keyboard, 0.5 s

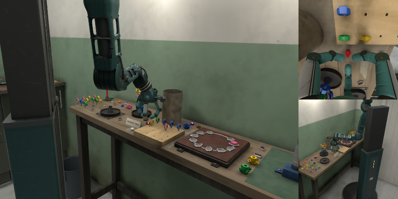R 1 377 995, 0 100 0, -95 0 -32, 24, tips 0 -20 136, 17 10 137, -18 10 136. Base. Camera 1254, 1 27 96, 100 -3 0

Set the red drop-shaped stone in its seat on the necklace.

> a1 f10 q1 x1
